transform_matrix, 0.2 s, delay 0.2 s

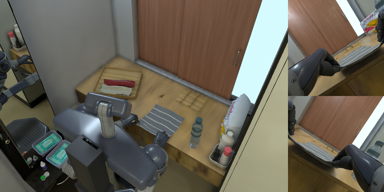R 423 -34 858, 66 18 -73, 73 7 68, 0, tips 13 43 125, 19 52 126, 4 52 126, -12 47 122, -28 49 109. L 422 164 865, 65 -19 -74, -73 9 -67, 0, tips 14 -38 125, 19 -50 125, 3 -49 126, -13 -47 121, -27 -49 109. Base. Camera -413 -544 2235, 55 43 -72, 60 -80 -1
right matrix: -0.173 0.728 0.663 0.423 0.981 0.070 0.180 -0.034 0.085 0.682 -0.727 0.858; gripper: 0.000; thumb: 0.013 0.043 0.125; index: 0.019 0.052 0.126; middle: 0.004 0.052 0.126; ring: -0.012 0.047 0.122; little: -0.028 0.049 0.109
left matrix: -0.191 -0.735 0.651 0.422 -0.978 0.090 -0.186 0.164 0.078 -0.672 -0.736 0.865; gripper: 0.000; thumb: 0.014 -0.038 0.125; index: 0.019 -0.050 0.125; middle: 0.003 -0.049 0.126; ring: -0.013 -0.047 0.121; little: -0.027 -0.049 0.109
base: 0.000 0.000 0.000

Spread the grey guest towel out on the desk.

right matrix: -0.173 0.792 0.586 0.416 0.981 0.085 0.174 -0.034 0.088 0.605 -0.791 0.893; thumb: 0.018 0.075 0.112; index: 0.020 0.035 0.119; middle: 0.005 0.043 0.121
left matrix: -0.184 -0.792 0.582 0.415 -0.979 0.096 -0.179 0.164 0.086 -0.603 -0.793 0.899; gripper: 0.001; thumb: 0.018 -0.069 0.112; index: 0.020 -0.033 0.119; middle: 0.005 -0.040 0.122
